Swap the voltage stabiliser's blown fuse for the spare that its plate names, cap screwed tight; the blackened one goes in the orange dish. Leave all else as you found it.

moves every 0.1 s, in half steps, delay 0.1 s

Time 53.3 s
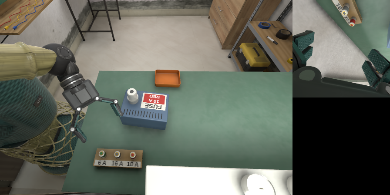C556 R461599286546566441575506566112e374499236

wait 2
R503500503
R508502506503498497500
R514504511505496496500e498498501
R519504513507494496500e497498505
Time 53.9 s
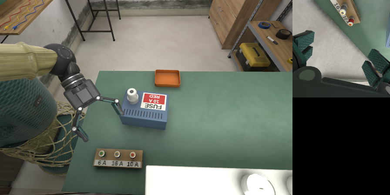C556 R463599287548567443574503567112e374499236

R524504518509492495500e499498504
R529506521510490493500e501498502
R533506526514488492500e502498501
R536506531516486491500e501498502
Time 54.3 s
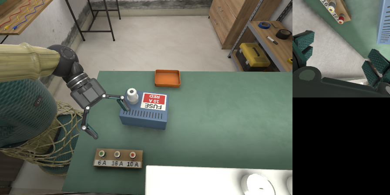C556 R469601292555569452570494572112e374499238

R539504534516484491500e501500504
R542504538518482491500e501500504
R543504541520482490500e502498506
R543502548520480490500e502498506
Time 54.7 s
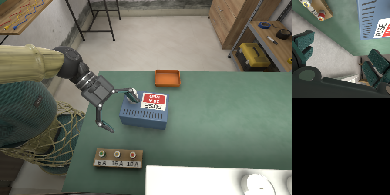C556 R479602300565570469560480578112e375498240

R542500552522476489500e502500506
R541498555522474491500e501498504
R537496556523472493500e504498505
R534496559523472493500e504500505
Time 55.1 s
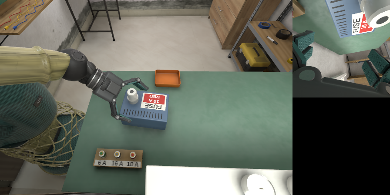C556 R488602312573568492543463582112e376498242

R528496561523470493500e504500505
R522494562524468495500e504500507
R517492564522466498500e504500507
R510492562521466500500e504500507
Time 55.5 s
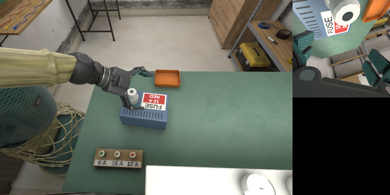C556 R494601325573565520523448582112e377497245

R505490559521464500500e505500509
R500488556517462501500e505498511
R493490554511460501500e505496517
R490490551506458500500e503494526
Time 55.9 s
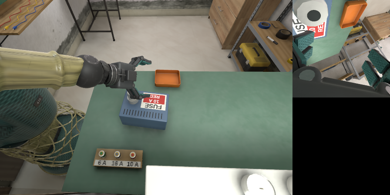C556 R494598337564561547501439579112e378496249

R487490548499454498500e502492537
R485492540491452496500e500488548
R484492532482452495500e497484559
R481498522474450495500e496482570
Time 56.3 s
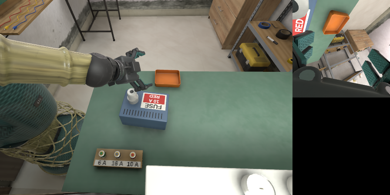C556 R491597346546564562472444578112e378494259

R481502514470450496500e493484577
R484506501466454498500e492486579
R485506490462458499500e490488580
R484502482461462501500e487490577
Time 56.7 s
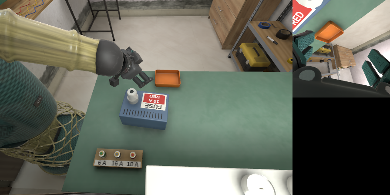C556 R487597347526578557443465574112e376490276

R486502475461466503500
R487500469461470503500
R490496465462474505500
R491490463464478506500e490500559
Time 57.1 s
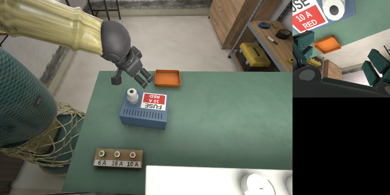C556 R484597340512592537427483566112e373489291

R491488463466480506500e492500550
R491488463468484505500e491502548
R493486469471488507500
R494486473474490505500
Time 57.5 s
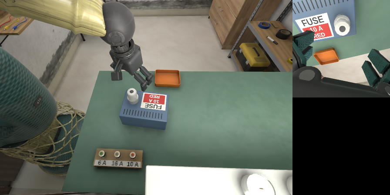C556 R482594332504599515419494559112e371489301

R497486474478492504500
R496486478483494505500
R496490487487496504500
R500492492490496501500
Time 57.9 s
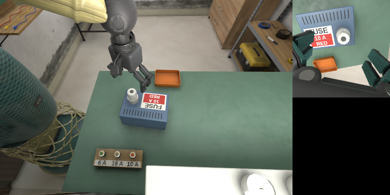C556 R482591327501600504417498555112e370490306

R498494494
R499498498498500501500
hold
hold
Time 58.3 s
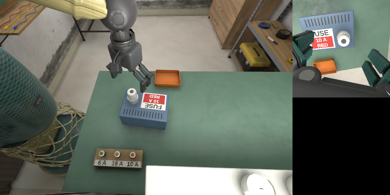C556 R482591326500600500416500554112e370490309

R498500501
R498504501500504500488e502498491
R497516503500514500500e508500485
R497530503500524500474e510502491
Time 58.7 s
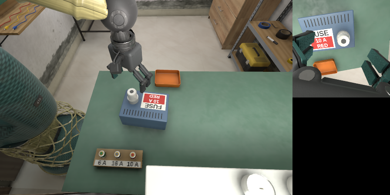C556 R481592327500600500419500558099e370490307

R495538504500530500500e506506513
R493542506500534500481e503508530
R493544506500536500500
R497544503500536500482
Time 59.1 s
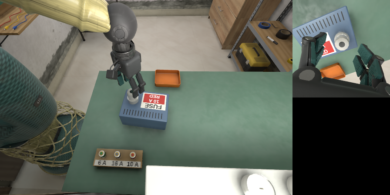C556 R480601328500600500436500577070e372492312

R496548501500536500500e510512533
R500544500500532500500e514508513
R500528500500518500500e512504492
R500514500502506499460e508500483
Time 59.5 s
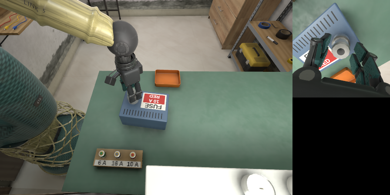C556 R480610328500600500454500589055e375494316

R498506501500500500460e503498489
R500502500500498500460
R499502502500498500490
R499502502500500500490
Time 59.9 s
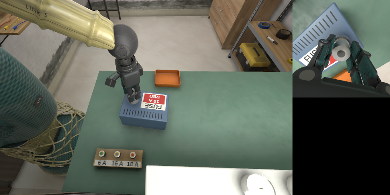C556 R480611327500600500455500589036e375494314

R499502502500500500490
hold
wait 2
R499500502500456500500
R499500502500412500500
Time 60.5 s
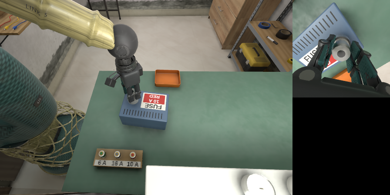C556 R480611327500600500444500583036e376493311

R500498500500396500500e526494405
R501498502500394500500
R501498502500396500500e528506402
R499496502500396500500
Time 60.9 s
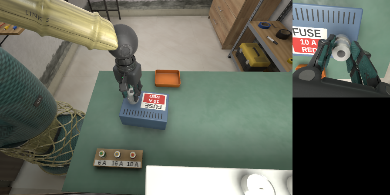C556 R480611328500600500402500519036e382493290

R501496502500396500500e531514406
R501494502500404500500
R501494502500442500500
R501494502500480500500
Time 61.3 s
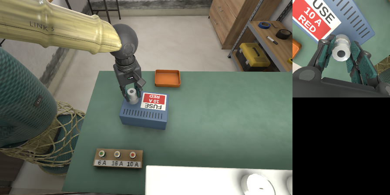C556 R480611328500600500410500456036e387496275

hold
hold
R501494502500500500518
hold
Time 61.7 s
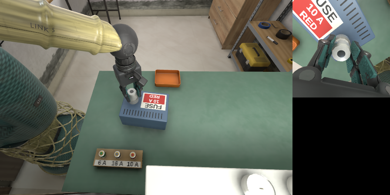C556 R480611328500600500411500454038e387496274

hold
hold
R499502498500508500500
R498502499500544500500e486490531
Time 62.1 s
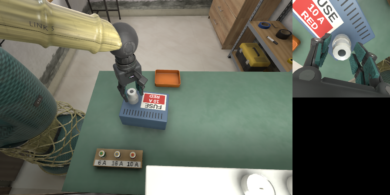C556 R480610328500600500410500456054e387496275

R498502501500582500500
R499500504500600500500e468484584
R499500502500602500500
R499502498500602500500
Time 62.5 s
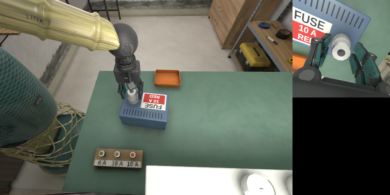C556 R480610328499600500403499525054e381493292

R500502500500602500500e473496591
R501502502499600498500
R500502500499594498500
R498500501500558500500e486506552
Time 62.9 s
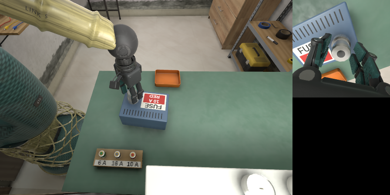C556 R480611328500600500447500585054e375493313

R500500500500518500500
R501500498
R500500500500500500460
R499498502500500500460
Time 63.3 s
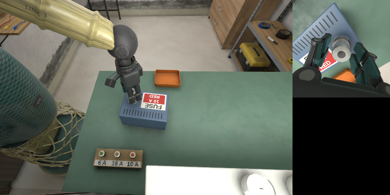C556 R480611328500600500455500589051e375494314

R500500500500498500460
R499500502500498500463
R499500502500492500500
R499500502500456500500
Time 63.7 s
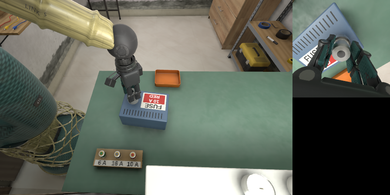C556 R480611327500600500452500588036e375493314

R499498502500418500500e519492423
R499498502500400500500
R498498501500396500500e528500402
R499496502500396500500
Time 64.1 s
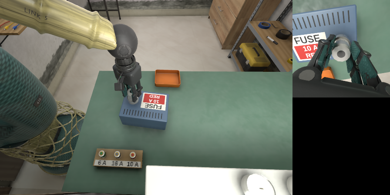C556 R480611327500600500407500537036e380492295

R499496502500396500500e530512404
R499494502500398500500
R499494502500404500500e531518414
R499494502500440500500
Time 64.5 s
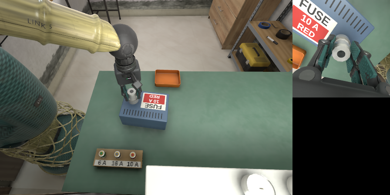C556 R480611328500600500407500462036e386496276

R499494502500480500500
hold
hold
R499494502500502500518
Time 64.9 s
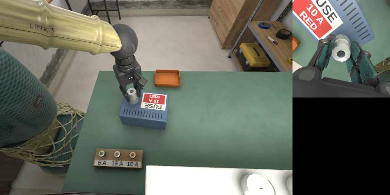C556 R480611328500600500411500454036e387496274

R499494502500510500500
R499494502500546500500
R500500500500582500500e474484566
R501502502500598500500
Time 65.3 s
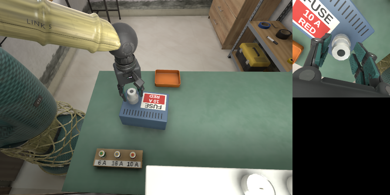C556 R480610328500600500401500487054e384494282

R499504498500598500500e471488586
R499502498500598500500
R498502501500600500500e473498591
R501500502500600500500
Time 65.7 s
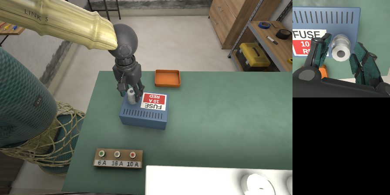C556 R479611328500600500419500559054e378492302

R500502500500592500460
R500500500500558500460
R500500500500514500460e496500509
R500500500500462500461
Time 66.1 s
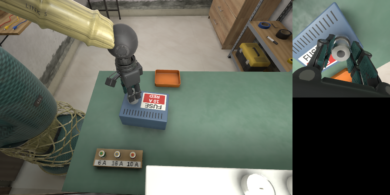C556 R480611327500600500453500588036e375494314

R498500501500418500500e519492422
R498500501500400500500
R498500501500396500500e528500402
R498500501500396500500
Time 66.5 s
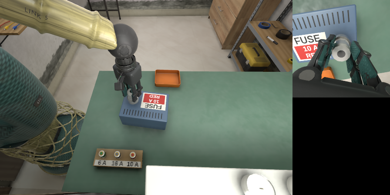C556 R480611328500600500408500538036e380493295

R498500501500398500500e531510406
R499500502500398500500
R498500501500404500500e531520414
R500500500500438500500
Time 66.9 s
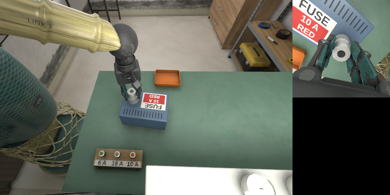C556 R480611328500600500407500464036e386496276

R500500500500476500517
hold
R498500501500508500500
R500500500500546500500
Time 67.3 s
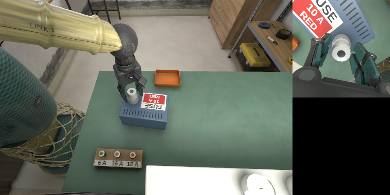C556 R479611327500600500410500457053e387496274

R501498502500582500500e474482566
R499498504500596500500
R498500501500598500500
R500500500499600498500e470492588
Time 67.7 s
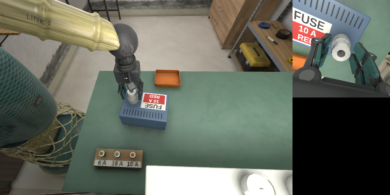C556 R479611328499600500403499524053e381493292

R501500502499600498500
R500500500500598500500
R500500500500592500460
R500498500500558500460e486504550
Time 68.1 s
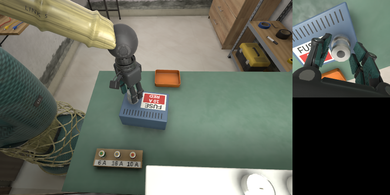C556 R480611328500600500446500584053e376493312

R500498500500514500460
R499500498500462500460
R498500501500418500490
R498498501500398500490e526494403
